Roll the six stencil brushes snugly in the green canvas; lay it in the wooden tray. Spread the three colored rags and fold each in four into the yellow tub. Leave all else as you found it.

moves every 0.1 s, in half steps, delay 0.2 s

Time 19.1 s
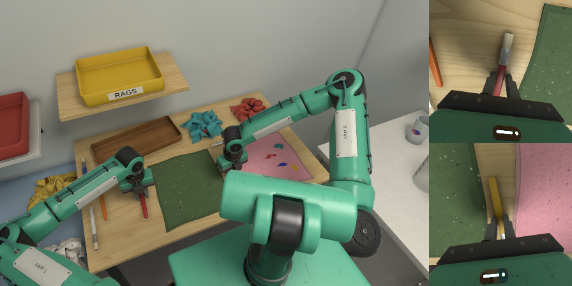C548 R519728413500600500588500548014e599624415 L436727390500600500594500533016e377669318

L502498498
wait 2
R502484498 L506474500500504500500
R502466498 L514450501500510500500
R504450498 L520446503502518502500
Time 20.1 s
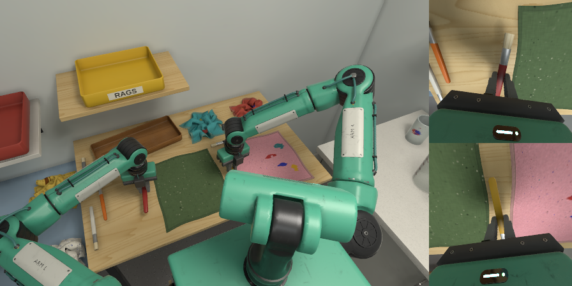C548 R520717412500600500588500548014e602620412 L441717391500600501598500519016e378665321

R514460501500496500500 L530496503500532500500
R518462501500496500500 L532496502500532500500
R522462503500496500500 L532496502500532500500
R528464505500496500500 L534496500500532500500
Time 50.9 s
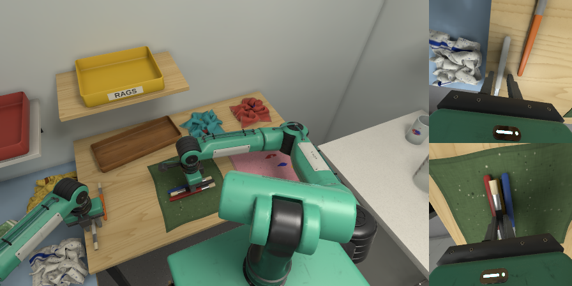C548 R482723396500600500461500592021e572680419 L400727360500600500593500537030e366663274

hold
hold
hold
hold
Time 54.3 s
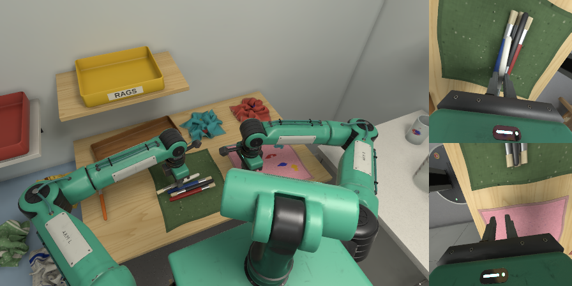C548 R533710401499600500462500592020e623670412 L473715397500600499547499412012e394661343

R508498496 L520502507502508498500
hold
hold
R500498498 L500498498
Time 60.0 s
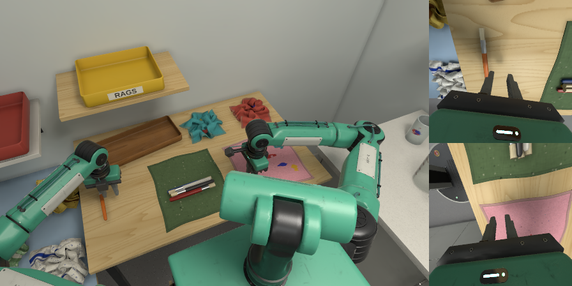C548 R536710401500600500462500592020e628670410 L410716386500600500597500524029e370663302

L470506497500486502500
L486504497500492500500
hold
hold
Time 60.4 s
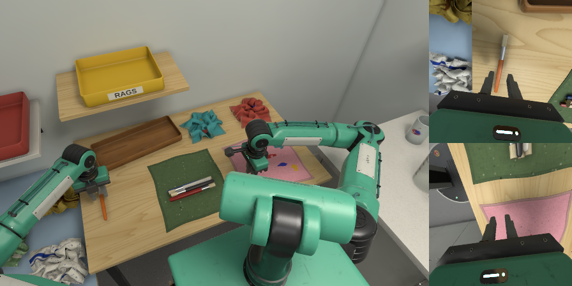C548 R536710401500600500462500592020e628671410 L401718385500600500592500538029e369663297

hold
hold
hold
L504496500
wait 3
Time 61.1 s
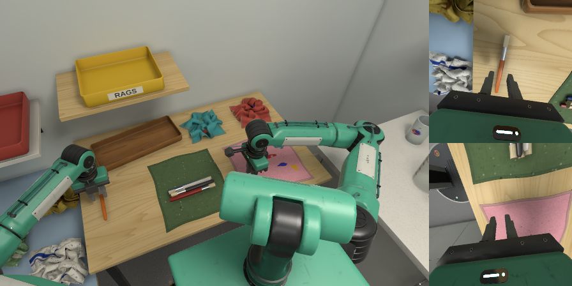C548 R536710401500600500462500592020e628671410 L401718385500600500592500539029e369663297

L500506500
L500514502502500502500
L500520502
L500524502
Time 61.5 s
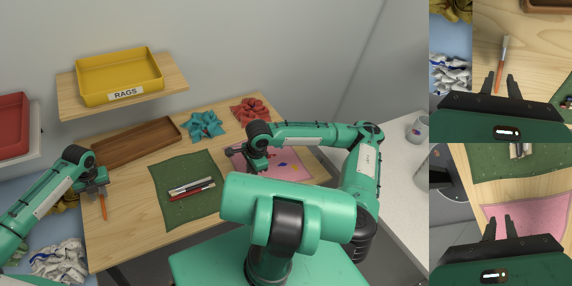C548 R536710401500600500462500592020e628671410 L401719385500600500592500539029e369663297

L500526502
L500524500
L502518498
L502510498
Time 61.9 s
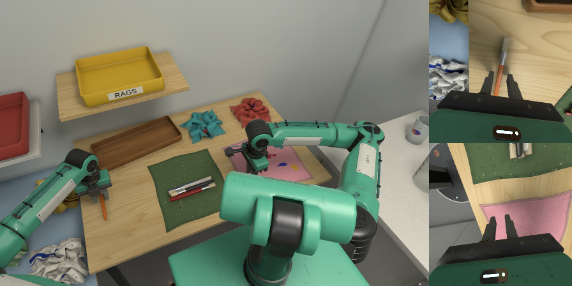C548 R536710401500600500462500592020e628671410 L400725386500600500592500539029e369665298

L502504498
hold
hold
hold
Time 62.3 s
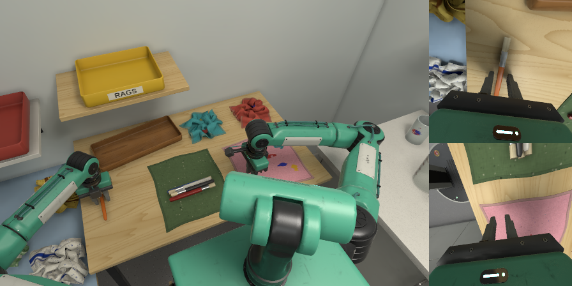C548 R536710401500600500462500592020e628671410 L400727386500600500592500539029e370667298

L502498498500502500470
hold
L502498498500500500500
hold
hold
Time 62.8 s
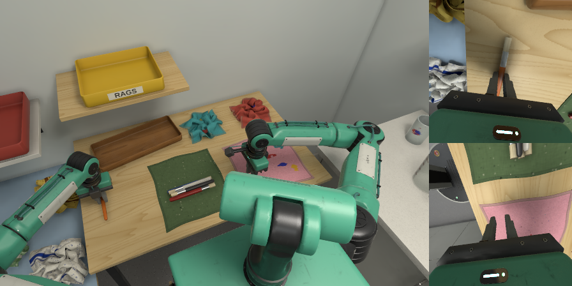C548 R536710401500600500462500592020e628671410 L401727386500600500593500538012e370667298

L500498500
hold
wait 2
L506472498500504500500
L510448496500508500500
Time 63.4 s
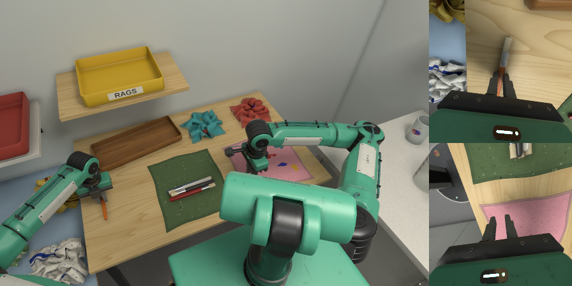C548 R536710401500600500462500592020e628671410 L400727386500600500592500538012e370667298

L516448495500516500500
L522460497500524500500e503482514
L528472499500530500500e503486514
L532478498500532500500e503490514
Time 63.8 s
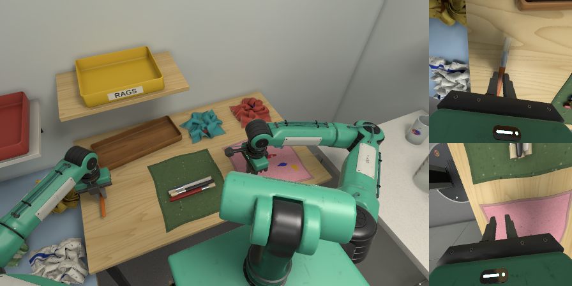C548 R536710401500600500462500592020e628671410 L402720386500600501595500532012e369664298

L536482498500532500500
L538484498500534500500
L542486500498534500500
L546488502498534500500
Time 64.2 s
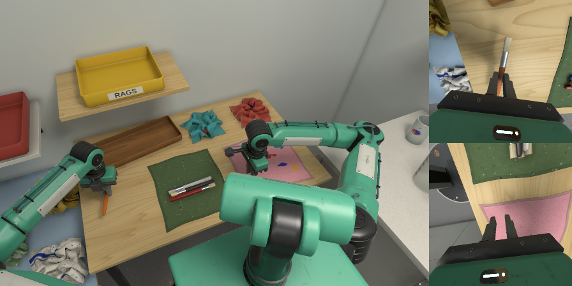C548 R536710401500600500462500592020e628671410 L409715386500600501600500509012e370662300

L548490502500534500500
L550490502502534498500
L552492503500532498500
L554492503500534500500
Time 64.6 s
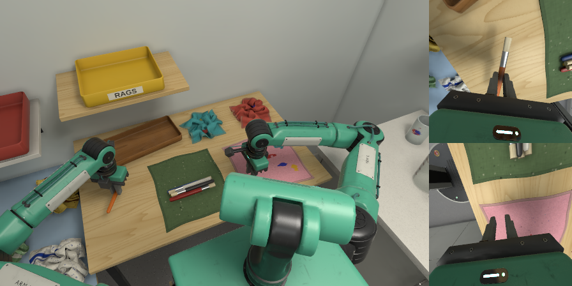C548 R537710401500600500462500592020e628671410 L418713386500600500599500483012e371661306

L556494505500534500500
L558494507500534500500e516494539
L560496507500532500500
L562496507502534500500
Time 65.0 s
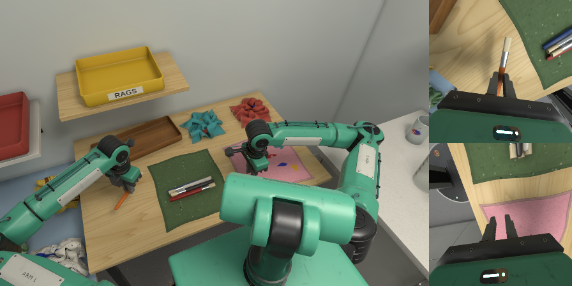C548 R537710401500600500462500592020e628671410 L430711387500600500591500459012e374661313

L564500507500534500500
L567500511500532500500
L575504514500534500500
L581506516500534500500e541504562
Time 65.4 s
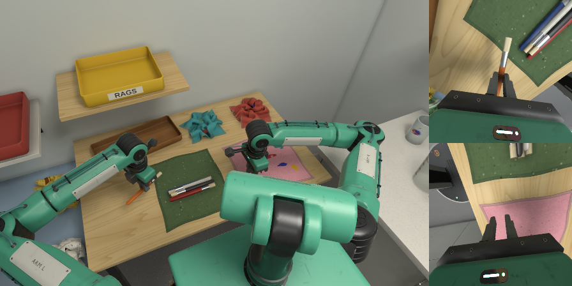C548 R537710401500600500462500592020e628670410 L443711389500600500578500437012e379661322

L589510518500532498500e549502568
L593512519502532498500
R500498498 L591514520502532500500
L585512522502528500500
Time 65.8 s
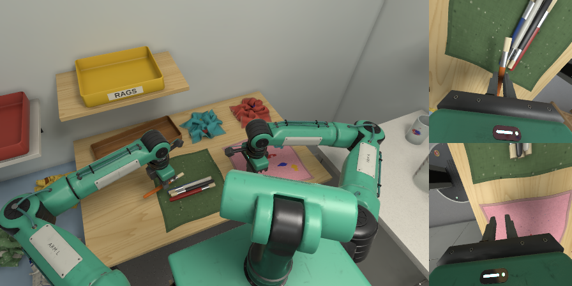C548 R537710401500600500462500592020e628670410 L461713393500600500559500420012e388661336

L569512515500522500500
L547506510500514500500
L524502503500508498500
L506500500
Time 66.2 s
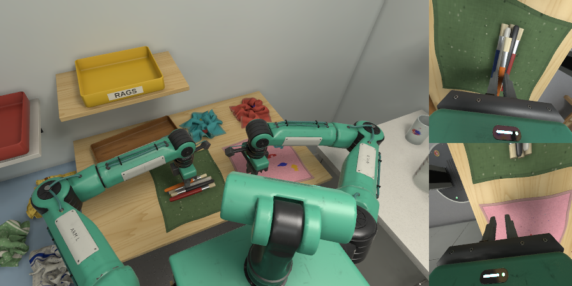C548 R537710401500600500462500592020e628671410 L479716398500600500542500409012e400664348

hold
hold
hold
hold
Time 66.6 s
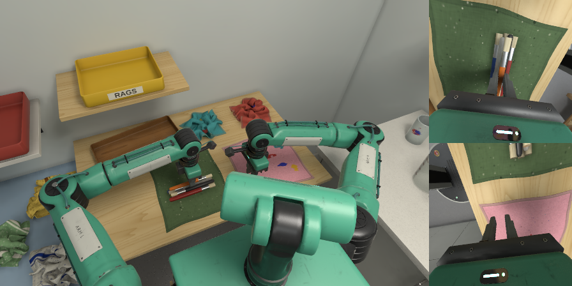C548 R537710401500600500462500592020e628671410 L482716398500600500538500408012e402664350

L498498496
hold
hold
L498500498
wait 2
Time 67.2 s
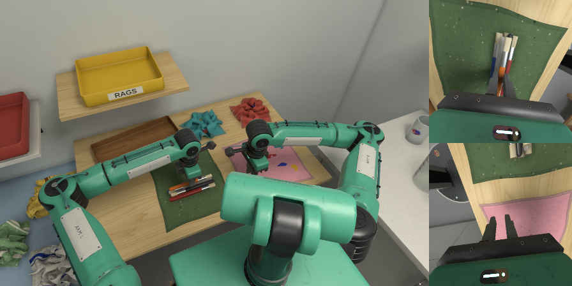C548 R537710401500600500462500592020e628671410 L482716398500600500538500408012e402664350

L500502498
L500506498502500502500
L500508498
L498508498
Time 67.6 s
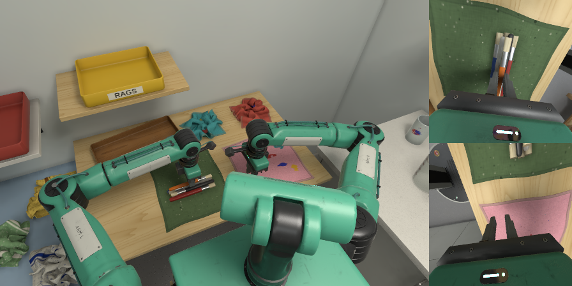C548 R537710401500600500462500592020e628671410 L482717399500600500538500408012e402664350

L498508498
L498508498
hold
hold
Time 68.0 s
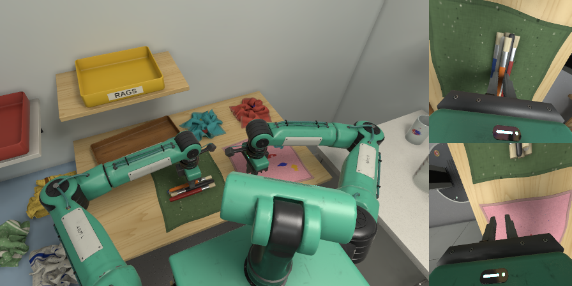C548 R537710401500600500462500592020e628671410 L481719399500600501538501408012e402665350

hold
L500498496500500500510
L500498496500500500508
L500498498
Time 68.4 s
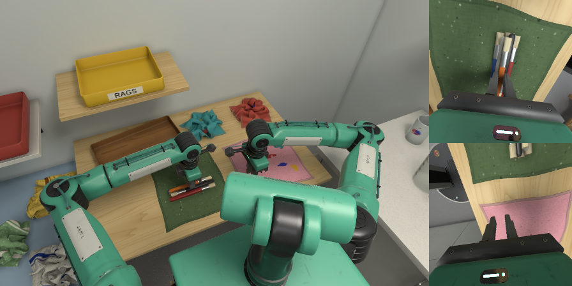C548 R537710401500600500462500592020e628671410 L481720399500600501538501408014e402666350

hold
hold
hold
R485498487500500500514 L498478496500500500515e498482500
R469500476 L498460492
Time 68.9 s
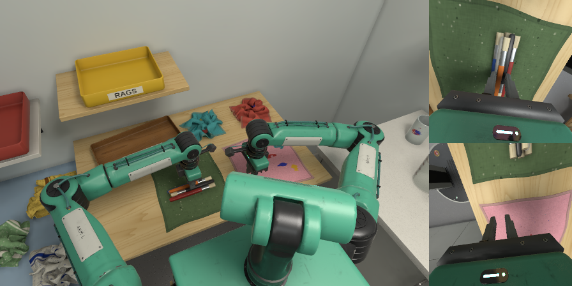C548 R537710401500600500462500592020e628671410 L482720399500600500538501408020e402666350

R456502464 L491464482
R448502459 L486478469
R446506457 L479486447
R450508460 L472492427
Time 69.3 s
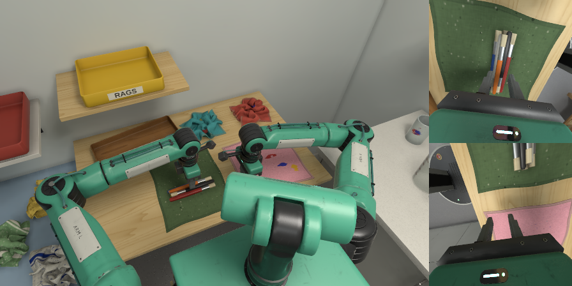C548 R530711396500600500462500592034e621672413 L480714396499600500538501408035e401662350

R454512462 L472496415
R458514464502500500500 L476498415
R464518466 L484504427
R468524470500500500500 L493514438498500500500
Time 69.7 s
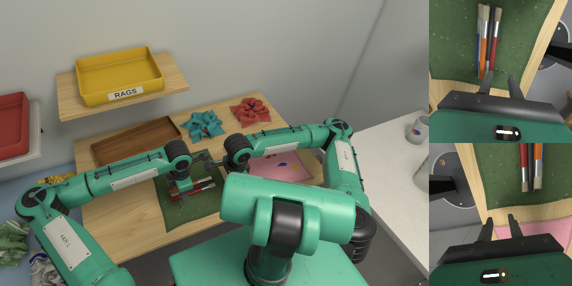C548 R519713388500600500462500592034e607675418 L475712381500600501538501408035e393661342

R473532473 L499532448
R479538477 L502546456
R485536483 L502544466
R491526488 L503532476
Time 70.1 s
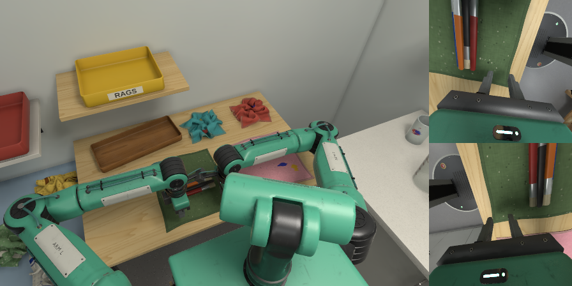C548 R513719382500600500462500592034e596679419 L473717369500600500538501408035e388664335

R498514492 L503516488
hold
hold
hold
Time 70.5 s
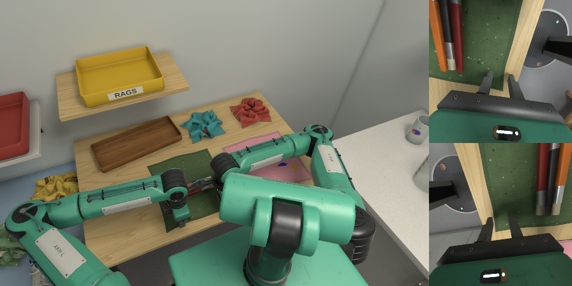C548 R511724380500600501462500592034e593683419 L474723365500600500538500408035e387669334

R500502498 L500504500
R500508498 L500508500
R502510498 L500510500500500498500
R502510498 L500510502e498500496
R502508498 L500510502
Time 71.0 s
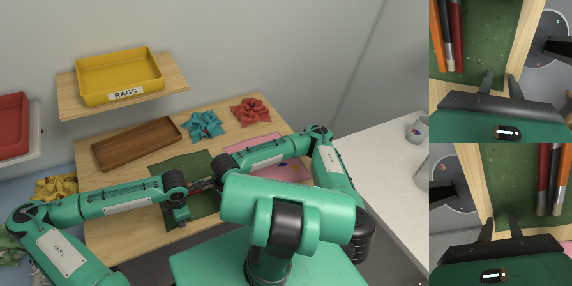C548 R511725380500600500462500592034e594683418 L474724365500600500538500408035e387669333

R502508498 L502508502
R502506498 L502506500
hold
hold
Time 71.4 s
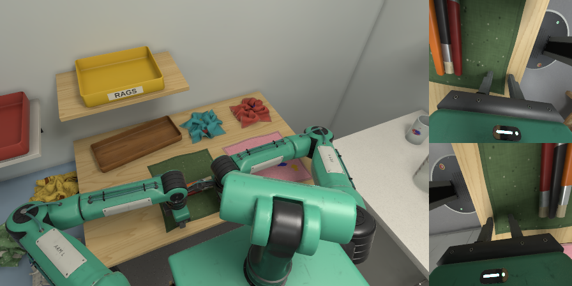C548 R511727379500600500462500592034e594684418 L474727365500600500538500408035e387670333

hold
L500498498
hold
hold
R500498498
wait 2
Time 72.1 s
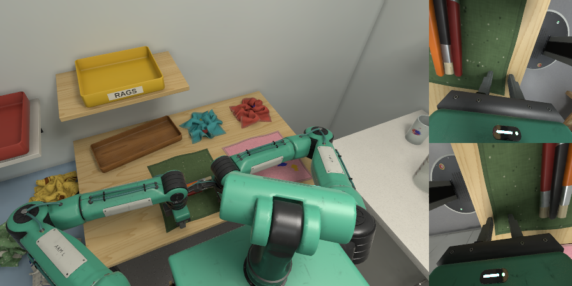C548 R511728379500600500462500592034e594684418 L474727366500600500538500408035e387670333

hold
R500500498 L500500498
R500502498 L500502498
R502504498 L502504498
R502504498 L502504498
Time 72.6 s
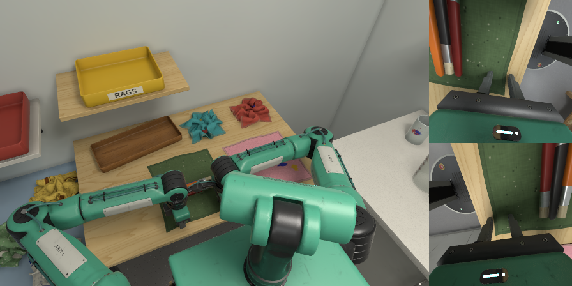C548 R511728379500600500462500592034e594684418 L474727366500600500538500408035e387670333

L502504498
hold
hold
hold
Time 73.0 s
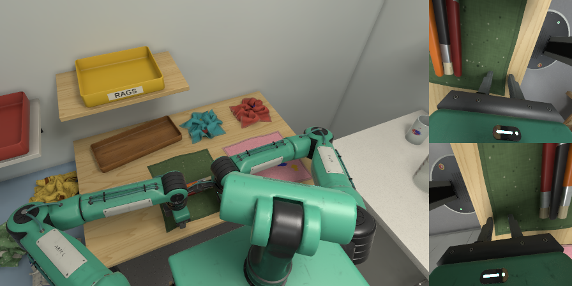C548 R511728379500600501462500592034e594685418 L474728366500600500538500408035e387670333

hold
R500504500500500500497 L500504500498500500497
R500502502
R500502504500500500497 L500502502500500498497
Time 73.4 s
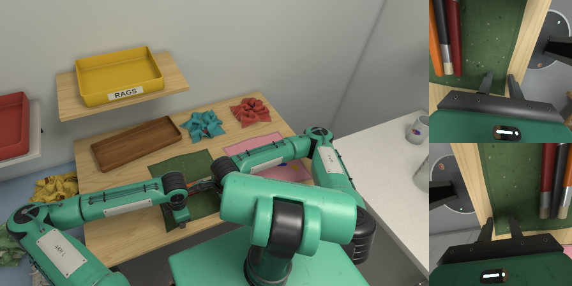C548 R511728379500600500462500592034e594685418 L474728366500600501538500408035e387670333

R498502504500500500497 L498502504
R498502504500500500497 L498502502498500500497
R498504504500500502497 L498504502
R498502504500500502497 L500504502500500500497
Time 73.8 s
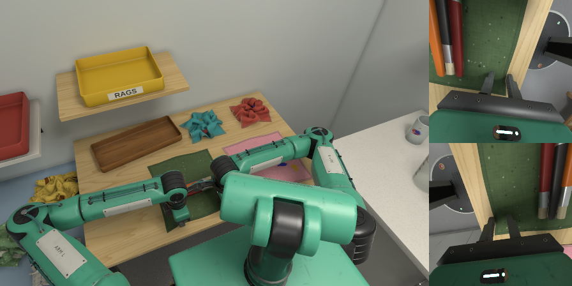C548 R511728380500600500462500592029e594685418 L473728366501600501538500408028e386670333

R498502504500500500497 L498502504
R498504504500500500497 L498502504500500500497
R498504504500500500497 L498504504
R500502504500500500497 L500504502498500500497
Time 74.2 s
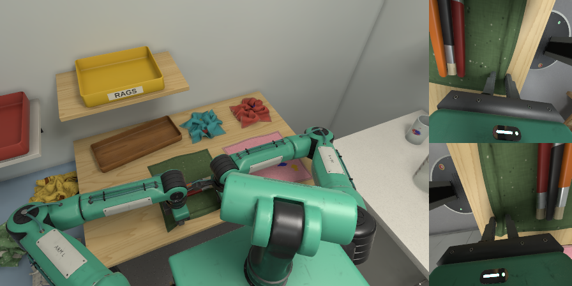C548 R510728381500600500462500592023e594685418 L473728367500600500538500408022e387670333

R500502502500500500497
R500502500500500500497 L500502500500500500497
R500502500502500500497
R500502498502500500497 L500502498500500500497
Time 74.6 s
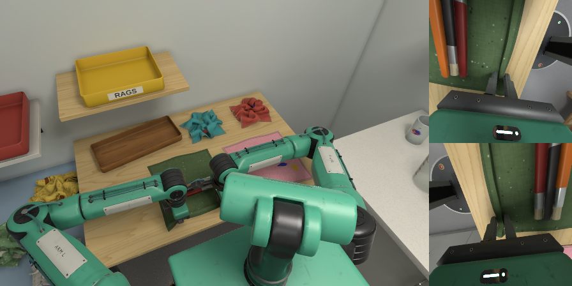C548 R510728382500600500461500592017e595684418 L473728368500600500539500408016e387670333

R502502498500500500497
R502502498500500500497 L502502498500500500497
hold
R500502498500500500497
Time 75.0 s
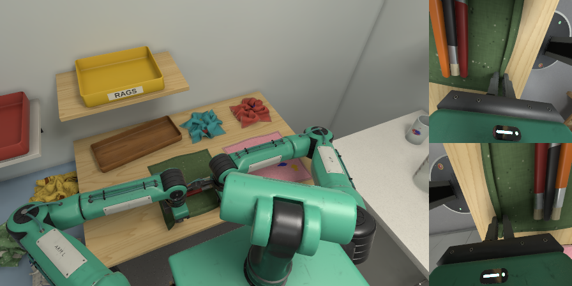C548 R510728382500600500461500592011e594684418 L472728368500600500539500408010e387670333

hold
hold
hold
hold
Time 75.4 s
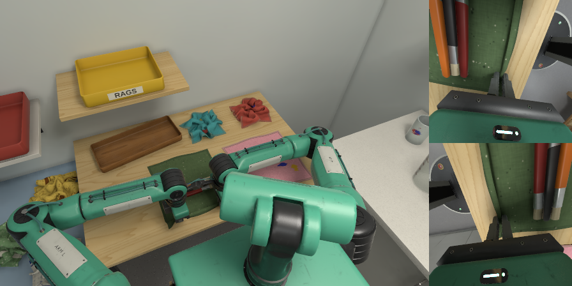C548 R510728382500600500462500592008e594684418 L473728368500600500539500408008e387670333

hold
hold
hold
R500496500 L500496498
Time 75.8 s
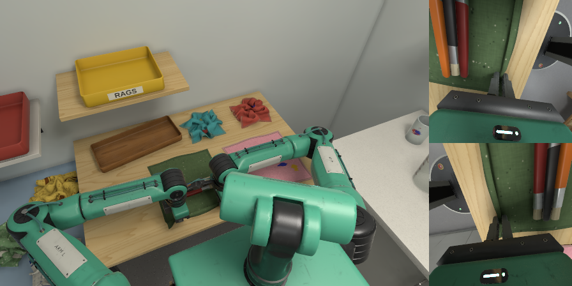C548 R510728382500600500462500592008e594684418 L473728368500600500539500408008e387670333

R500488504 L500488500
R498480506498500502500 L498480504498500498500
R496474508 L496472506
R496470508498502500500 L496470508498500500500
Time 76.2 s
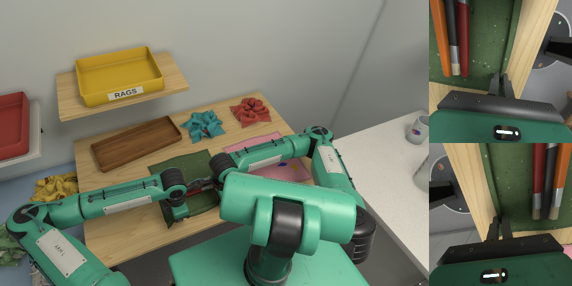C548 R510727383500600500462500592008e594684418 L472727368500600500539500408007e387670333

R496470508496502498500 L496472508496500498500
R496472510494500496500 L496472510494500498500
R495474512492500496500 L495472514494500498500
R495474514492500496500 L495474514492500496500
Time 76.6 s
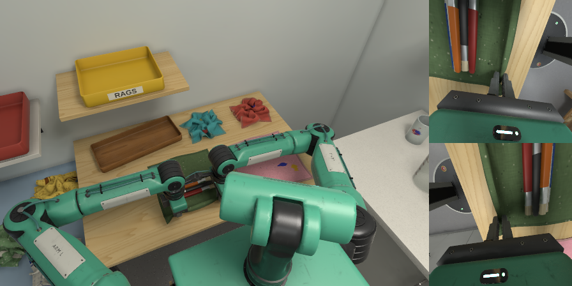C548 R509721385500600498462502593008e594681419 L472721370501600498538497408007e386667333

R495476516492500496500 L493478516490500496500
R493478518490500496500e498472506 L493478518490500495500
R491482520488500495500e496460508 L493480518488500495500
R491484522488500495500e492474504 L491484520486500495500
